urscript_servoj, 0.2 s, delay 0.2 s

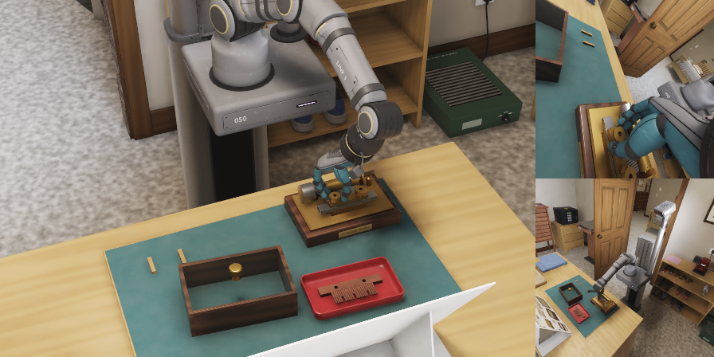R joints -19 54 -16 61 -1 93 151, 519 38 95, 10 7 -99, -81 -58 -13, 29, tips 12 19 105, 20 60 106, 6 60 106. Torso joints 557. Base. Camera 1693 -472 1221, -73 23 -65, 33 94 -3
servoj([-0.3331, 0.9402, -0.2796, 1.0634, -0.0196, 1.6192, 2.6346])
rq_move(164)
set_thumb([0.012, 0.019, 0.105])
set_index([0.020, 0.060, 0.106])
set_middle([0.006, 0.060, 0.106])
set_torso([0.557])
set_base([0.000, 0.000, 0.0000])

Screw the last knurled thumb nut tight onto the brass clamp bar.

servoj([-0.3941, 0.6119, -0.1752, 1.6015, -0.4895, 1.0300, 1.9135])
set_base([0.000, 0.000, -0.0001])
